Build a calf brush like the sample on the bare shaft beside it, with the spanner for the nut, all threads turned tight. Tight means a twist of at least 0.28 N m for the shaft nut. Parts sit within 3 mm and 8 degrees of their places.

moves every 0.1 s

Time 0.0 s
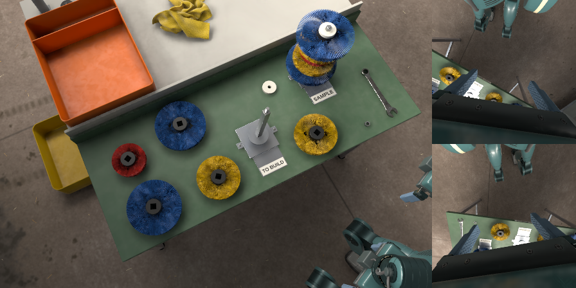C573 R632722292501600500432501427110e701690307 L586716237501600500432501426110e580690168

R500500500500500500470 L500500500500500500470
R499501500499503499500 L496501504502501501500
R497502500498507498500 L491502510505501504500e490506503
R493504500495513495500 L480502521511503508500
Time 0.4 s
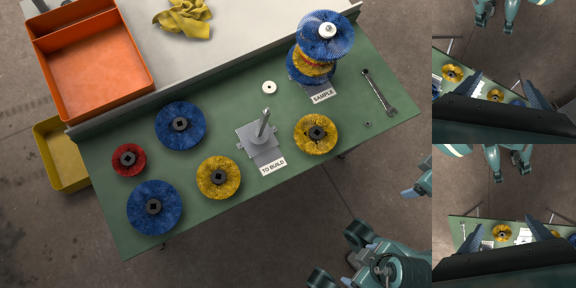C573 R631722292503600498427500432084e700690307 L583717240497600505431502427086e578691169

R489506499491521493500 L468501533517505512500
R486508499488527492500e483501499 L460497541521507517500
R484508499486529492500e484502500 L457492544523509520500
R483508498486529494500e488504504 L457485543523511522500e484513500
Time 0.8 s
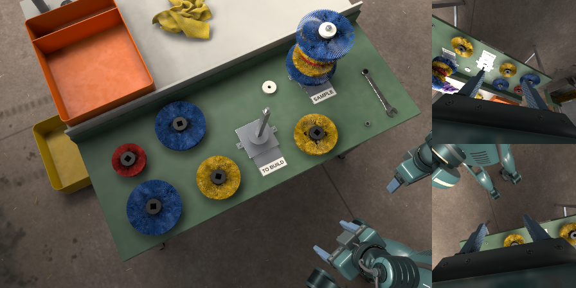C573 R625725291509597477407500464080e693690307 L567715257476590537423505436080e573694169

R482508498486529496500e492507509 L459480540522511524500e484514500
R481507499484530497500e497513516 L462475538521512526500e489511497
R481507499484530499500e502514518 L467470534520512527500e493508496
R480506499484529501500 L472466530518512527500e493508496
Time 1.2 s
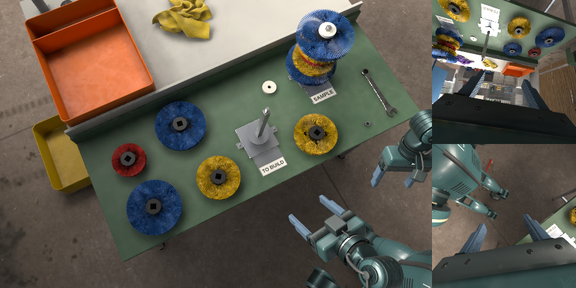C573 R617728291499590457400500503080e691695313 L553706272458565563414495449080e568699169

R479506499484529502500e512515518 L476464526517513528500e493508496
R479506501485529504500 L482462522516513529500
R478506502485530506500 L488462519514512529500
R478506502486530507500e523513513 L494462515513511530500
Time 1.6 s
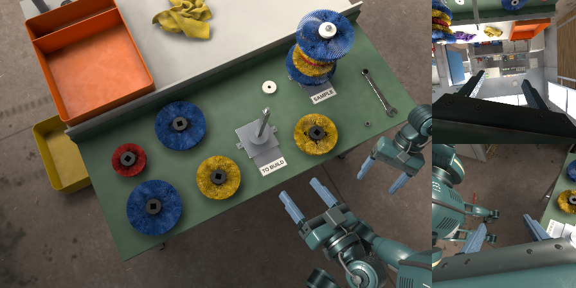C573 R607732291467576444414500550080e698700319 L545688283452524584414465462080e565703168

R478505503487529509500e523514513 L499463511512511530500
R479505504489528510500e522511509 L503467508511511530500
R481504504491525509500e519510507 L507469505510511531500
R486502504493519507500e513508505 L512472503509510531500
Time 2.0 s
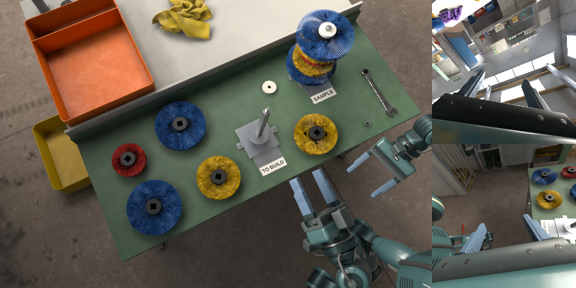C573 R599734293438561452439500579080e707705323 L546673285463490592432436466080e562706166

R490501503495512506500e508504502 L516476501508510531500
R495501502498506504500 L521480499507509532500
L523484497506509533500
R500500500500501500500 L525490496505509533500
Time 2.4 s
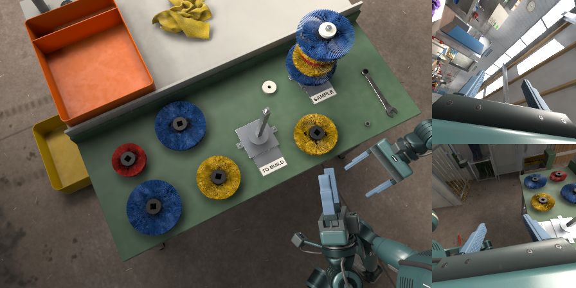C573 R597734294431557455446500584080e709706324 L554666285483470594459416465080e559711165

L526496495505508533500
L527502494504508532500
L527507493503508533500
L527513492502507533500
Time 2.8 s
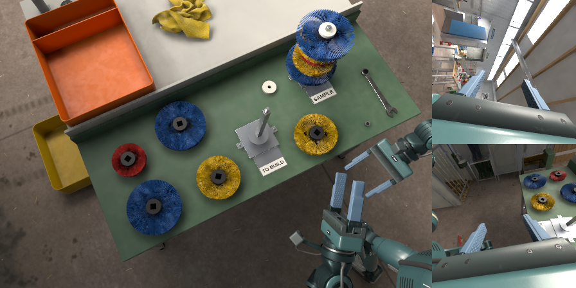C573 R597734294431557456446500584080e710706323 L567667282515462592505408461080e555718164

L526519492501507533500
L524525492500507533500
L522530492500507533500
L519536492499506533500
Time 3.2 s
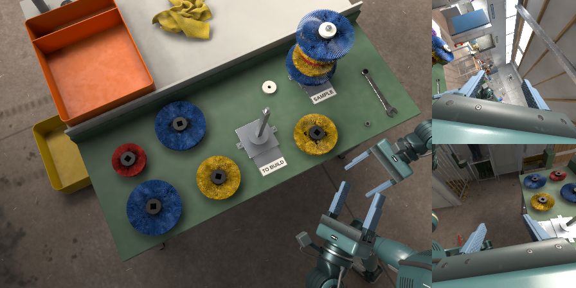C573 R597734294431557456446500584080e710706323 L577678278539475589544421458080e554721162

L515540491497506533500
L511545490496506533500
L506549490495506533500
L500552489493506533500
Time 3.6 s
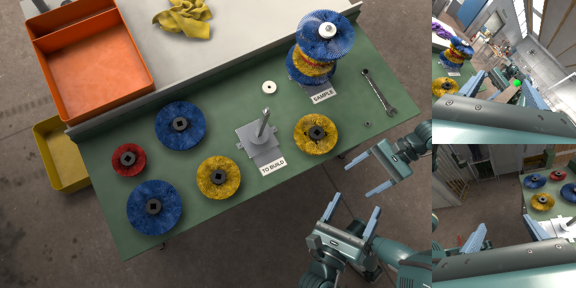C573 R597734294431557456446500584080e710706323 L581698274552503585574449457080e554723158

L495552488492505532500
L489554486491505532500
L484556484489505532500
L480551483489504529500
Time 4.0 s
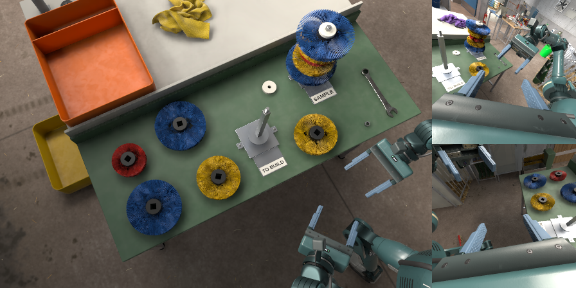C573 R597734294431557456446500584080e710706323 L576721268548538579588482455080e554724155

L480544483490503525500
L483533486491502519500
L487521491494501512500e503496496
L493510496497500506500
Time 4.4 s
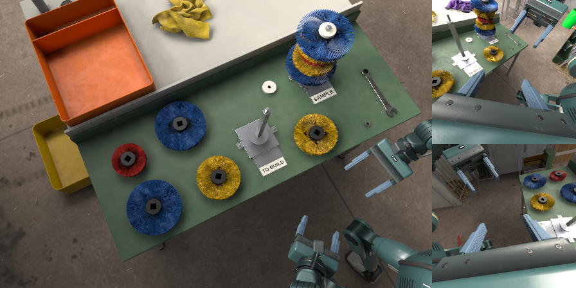C573 R597734294431557456446500584080e710706323 L569734263538556573589499454080e555725152

R500500500 L498504498
L500501499499500500500
hold
hold
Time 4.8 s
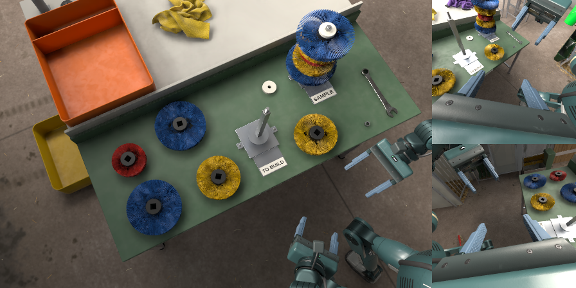C573 R597734294431557456446500584080e710706323 L569734263538557573589500454080e556724152

B503501498
B510504493
B521508486
B532512478
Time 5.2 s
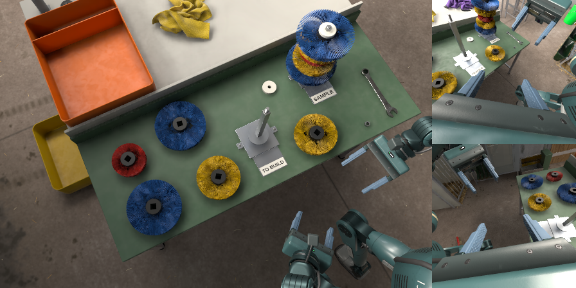C573 R593734298429557458449500586080e708706324 L565734268540557572588500452080e550724156

B542515472
B549517467
B556519462
L500500501 B560521459
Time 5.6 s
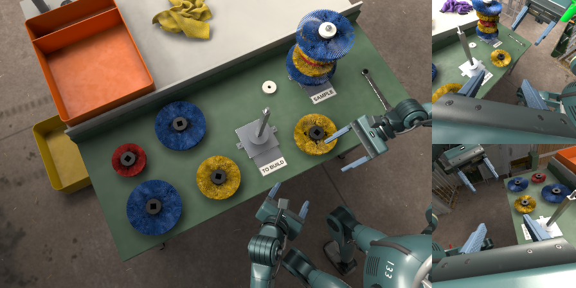C573 R581734315426557465458500591080e699706329 L550734288547557567582500443080e526724177

B562522458
B563522457
B563522457
B560521459
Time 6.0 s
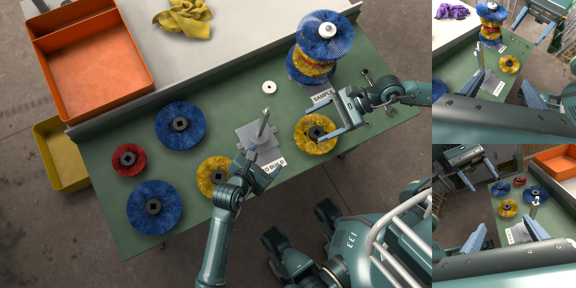C573 R569734338422557475470500595080e687706336 L534734315555557560574500433080e496724208

B555519463
B548517467
B541514472
B531511478
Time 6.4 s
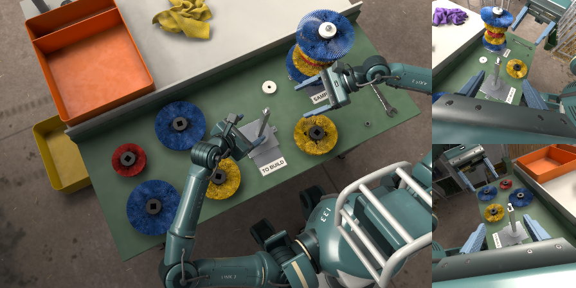C573 R562734355420557483479500598080e679706343 L525734336561557555567499426080e476724235

B521508485
B510504493
hold
hold
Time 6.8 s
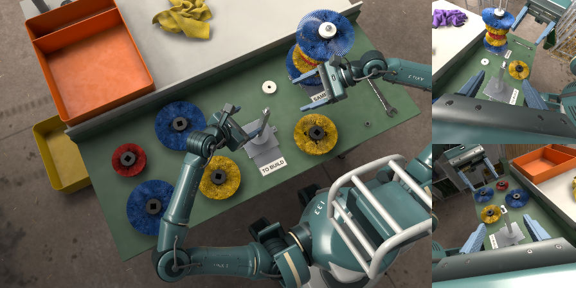C573 R561734359419557484481500598080e677706345 L524734340562557554566500425080e471724242

B500500500
hold
hold
hold
hold
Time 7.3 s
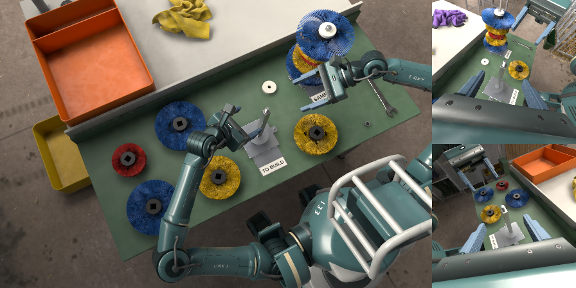C573 R561734359419557484481500598080e677706345 L524734340562557554566500425080e471724242

R503506500500499500500 L495506502
R508515499500497500500 L488513505500499500500
R515528499500494500500 L477523510500497500500
R520537499500492500500 L469531513500496500500
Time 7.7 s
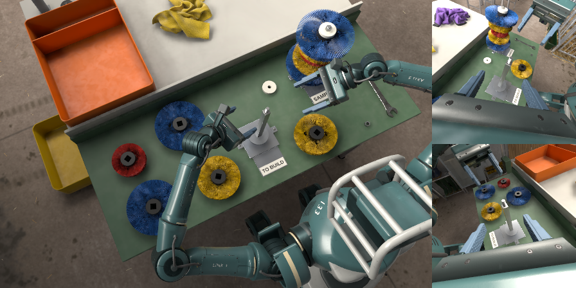C573 R564740358420557481476500597080e680711347 L519739343561557555567500426080e470727242

R524543498500491500500 L464536515500496500500
R525546497500490500500e518528506 L462539515500496500500
R526547498500490499500e516528505 L461539516500496500500
R525547498500490499500e516534506 L461539516500495500500
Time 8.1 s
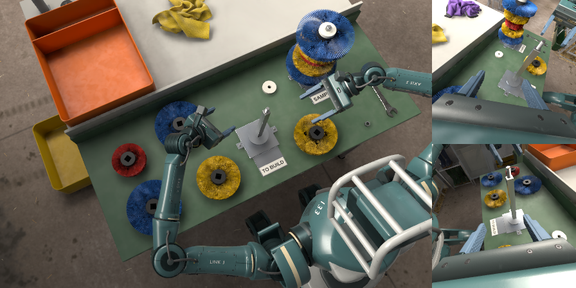C573 R575759357424557469463500593080e688723350 L503755350557557559572499430080e468734244

R526547498500490500500 L462539516500495500500
R526547498500490500500 L462540516500496500500
R525546498501490499500 L462539515500496500500e499510514
R524545497500490499500 L462538515500495500500e499512516
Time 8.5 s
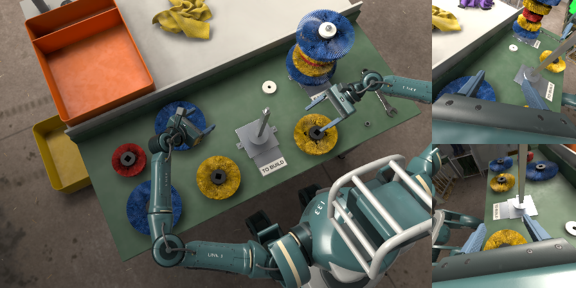C573 R586779355429557459449500586080e694737351 L486772357554557562576499435080e467739249

R524542498500491499500e508523499 L461538516500495501500e499515518
R520536499500492500500e506519499 L462539516500495501500e500516520
R514526499500495500500 L467535514501496500500
R508515499500497500500 L472530512500497500500
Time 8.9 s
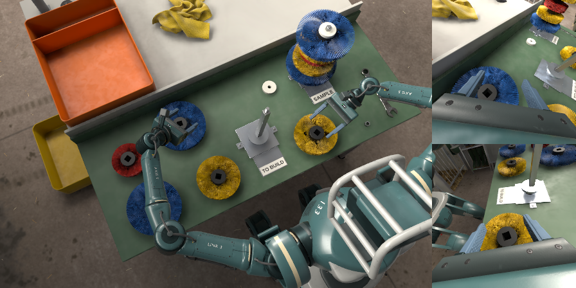C573 R594795354434557451440500580080e696744351 L470789364549557566580500440080e467746257

R504507500 L479521509500497500500
L487512506
L494506502
hold
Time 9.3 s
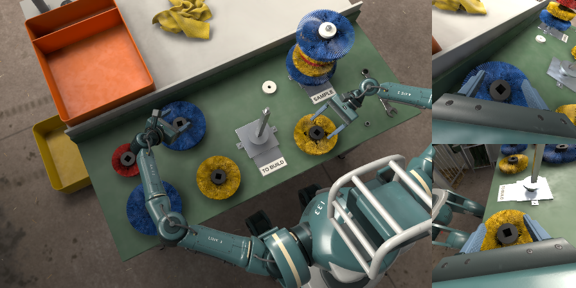C573 R595797354435557450439500579080e696745350 L464795366547557567582500442080e468750262

hold
L500499500
hold
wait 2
L500507500
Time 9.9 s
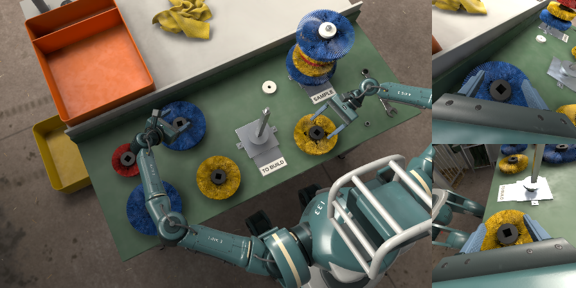C573 R595797354435557450439500579080e696745350 L464795366547557567582500442080e468750262

L500516499500499500500
L500523499
L500524499
L501519500
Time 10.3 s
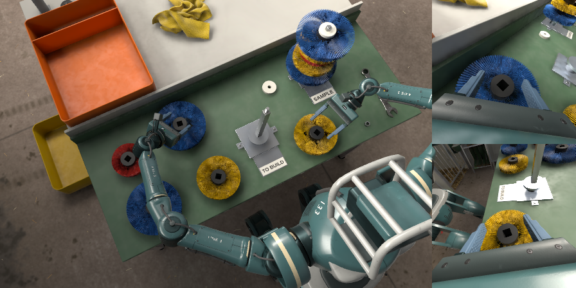C573 R595797354435557450439500579080e696745350 L464803366547557567582500443080e468754263

L500513500
L500506500
hold
hold
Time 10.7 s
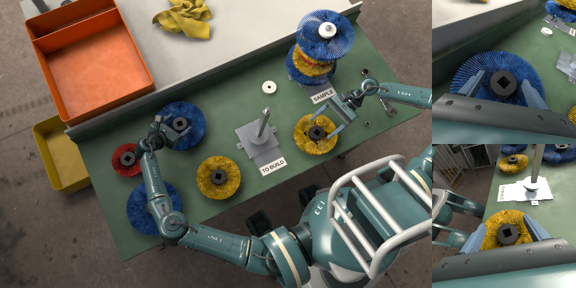C573 R595797354435557450439500579080e696745351 L464807366547557567582500443080e468756263

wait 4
L499500500500500500460
L499500500500500500460
L500500500500500500460
L501500500500500500460
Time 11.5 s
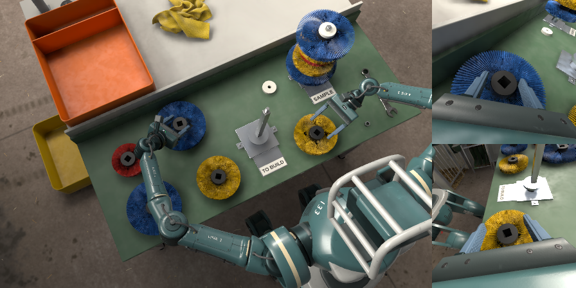C573 R595797354435557450439500579080e696745350 L464807366547557567582500443061e468756263

L500500500500500500460
L500500500500500500490
L500500500500500500490
L500500500500500500490
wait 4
L502493499
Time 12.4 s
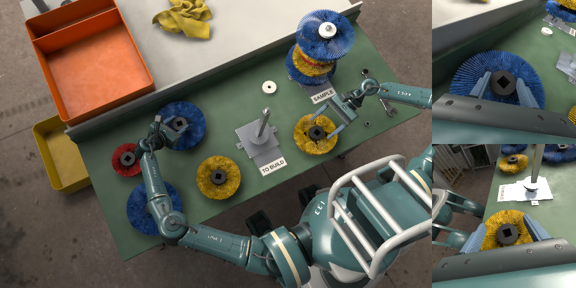C573 R595797354435557450439500579080e696745350 L464807366547558567582500443055e468756263

L505484497
L513470494501499500500
L522460491e496475477
L527454490500499500500
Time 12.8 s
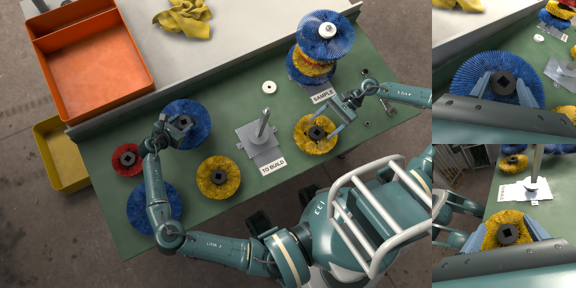C573 R595796354435557450439500579080e696745351 L471794363546557568583500444055e466749257

L529453491500499500500
L529453493500499500500
L528452496500498500500
L527450500
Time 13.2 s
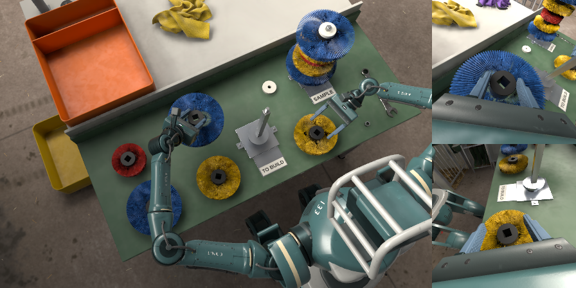C573 R595797354435557450439500579080e696745351 L483773360544558569584500446055e467740249

L525450503501498500500e506474498
L524451506501498500500e507474503
L524451508500498500500e508475506
L526452509500498500500e509475509
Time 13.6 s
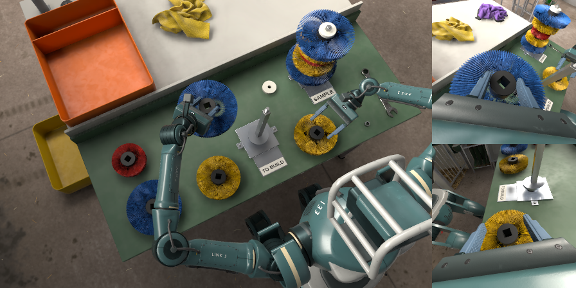C573 R595796354435557450439500579080e696745351 L494753363542557570586500449055e469729249

L528453509500497500500e511474509
L533456507e513473508
L537461504501498500500
L543468499501498500500
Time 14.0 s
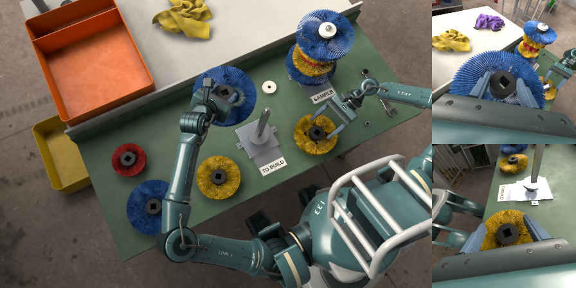C573 R595797354435557450439500579080e696745351 L509735365540557572587500452055e475717253

L547474493
L549482489500499500500
L550489485500499500500
L545496483e515478491
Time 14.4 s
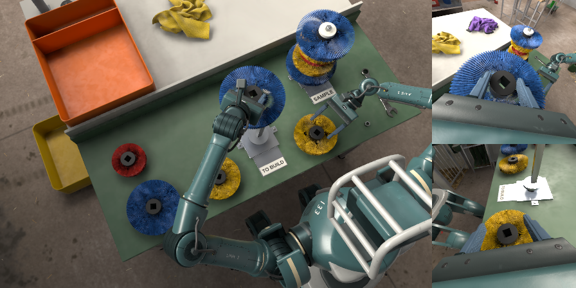C573 R595797354435557450439500579080e696745351 L530728359539557572588500453055e481707251

L538500484e512484493
L526503488e505494497
L515505493500500500500
L506504497
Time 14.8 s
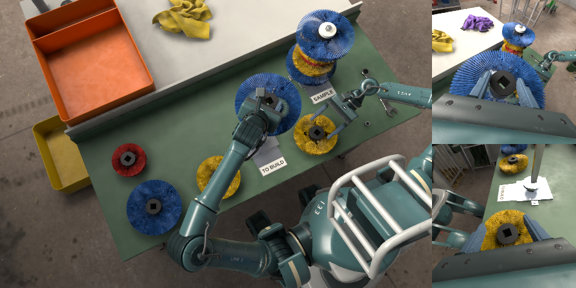C573 R595797354435557450439500579080e696745351 L540730355539558572588500453055e484703249

hold
hold
hold
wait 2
R500508499 L500503500500500499500
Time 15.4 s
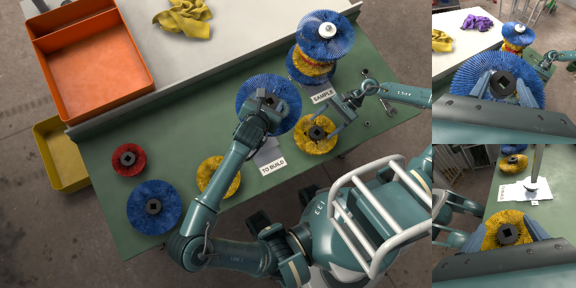C573 R595797354435557450439500579080e696745351 L540730355539558572588500453055e484703249

R500516499500499499500 L500507501499500498500
R501522500 L500512501
R501525500 L499514500
R500520500501500500500 L500512499
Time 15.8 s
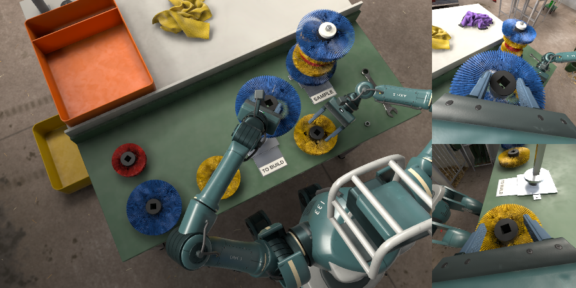C573 R595805354436557449438501579080e695747352 L540735355540558571588498453055e483704250

R500513500e500508501 L500507499
L500503499
hold
hold
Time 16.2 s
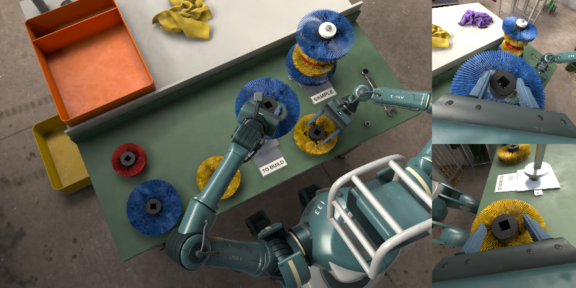C573 R596808354436558450438500579080e694749353 L540737355540558571588498453055e483705250

L500499500
hold
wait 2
R500500500500500500460 L500502500
R500500500500500500460 L501506500499500501500
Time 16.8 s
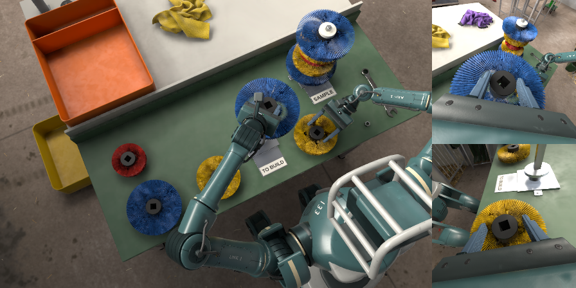C573 R595808354436558450438500579071e694749353 L540738355539558571588498453055e483705250

R500500500500500500460 L501508500
R500500500500500500460 L500508500
R500500499500500500460 L499507499
R500500500500500500490 L499507499
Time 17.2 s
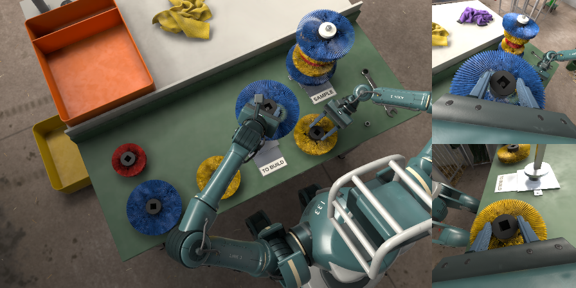C573 R596808354436558450438500579054e694749353 L540741355540558571588498453055e483705251

R500500500500500500490 L499503499
R500500500500500500490
hold
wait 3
L499507500
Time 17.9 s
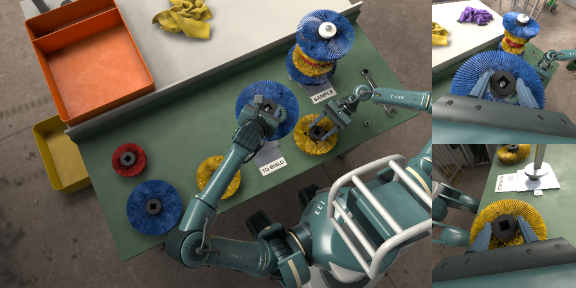C573 R596808354436558450438500579054e694749353 L540742355539558571588498453055e483705251

L500517500500500500500
L500532500e496506506
L499544500e492513511
L499554501e490517516
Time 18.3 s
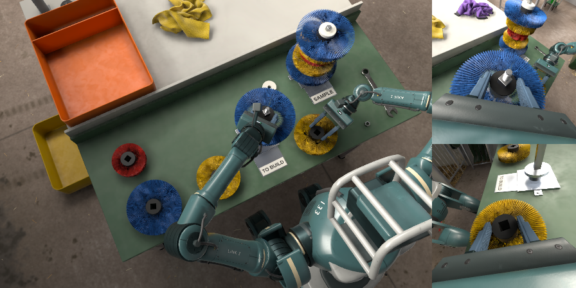C573 R596808354436558450438500579054e694749353 L541758355539558571588498453055e482707254

L498555501e489521518
L499557501e483534520
L499555501e479548519
R499500500 L499555501e481552517
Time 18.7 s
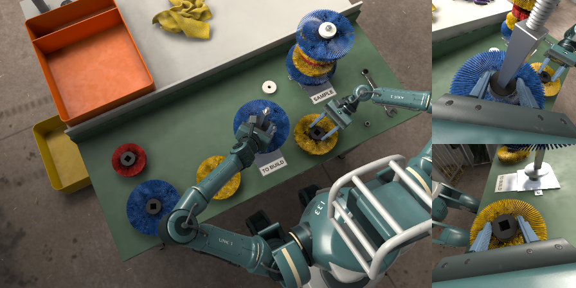C573 R596808354436558450438500579054e694749353 L541782355539559571588498453055e475721262

L499550501e486547513
L499538501e491535508
L499524501e495522504
L499512501e499513504
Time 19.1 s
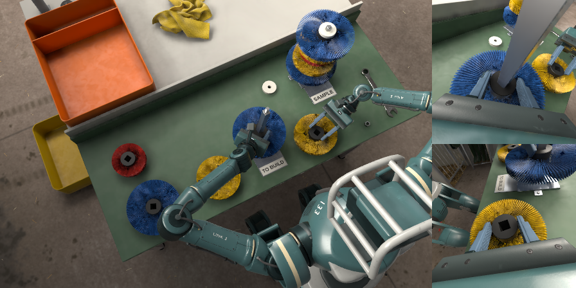C573 R595808354436558450438500579054e694749353 L540797355539559570588498453055e471737266

L499507501e499508502
L499503501500499500500e499504500
Le500502501
hold
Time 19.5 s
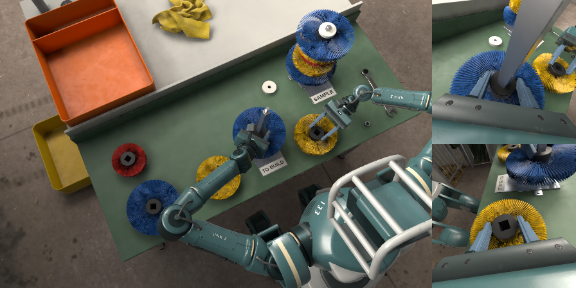C573 R595808354436558450438500579054e694749353 L540797355539558571588498453055e470739266

hold
R500493500 L499502501500499500525
R499484500 L500500500500500500500
R496469501500499500500
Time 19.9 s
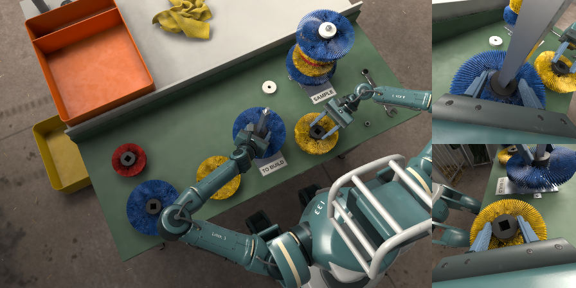C573 R595804354436558450438500579054e695748352 L540797356539558571588498453071e470739266

R493457502500498500500 L500498498
R490451500 L497496494
R487449498499500501500e495483501 L492492489500499500500
R486450494499503501500e497482499 L481488481500497500500
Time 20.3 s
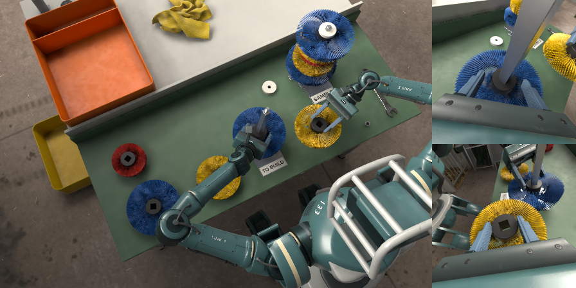C573 R590783354436558449438500578054e694743352 L538795352539558572589498454080e470737263

R486450492500505501500e499483497 L469488474500496500500e493496454
R487450490500507500500e500484496 L460492473500494500500e492510445
R486451489499508500500e500483495 L454498477499492500500e493523445
R485451489499510501500e498481495 L450501482499492500500e498527449
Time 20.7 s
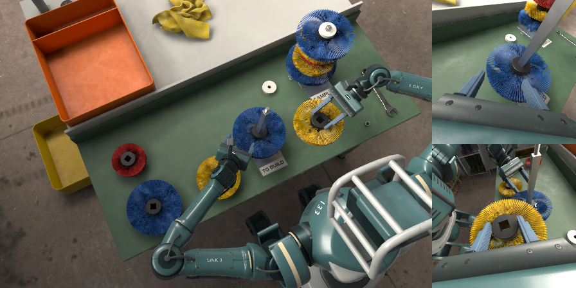C573 R584762350431558456447501585054e693735351 L520792342531558575593498463080e466741241

R484452489500511501500 L449503485500492500500
R481453490500511500500 L447503488500491501500
R478454491500511500500 L446503491500491501500
R473456493500511501500e482468497 L445503493500492501500
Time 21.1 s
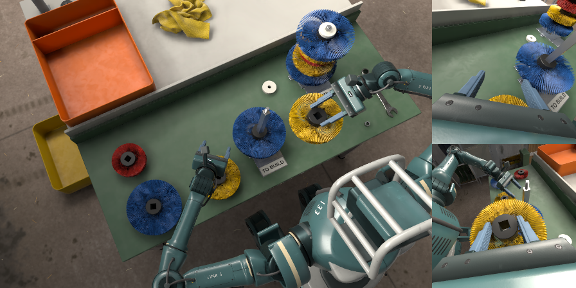C573 R575742346425558469462500592054e690725349 L497793338521558579597499475080e467749224

R468459495499510501500e476465497 L445502494500492501500
R461466499499508500500e468466499 L445501495500491500500
R456475504500507500500e462471502 L446500497500491500500
R453485509e458479506 L446500497500492501500
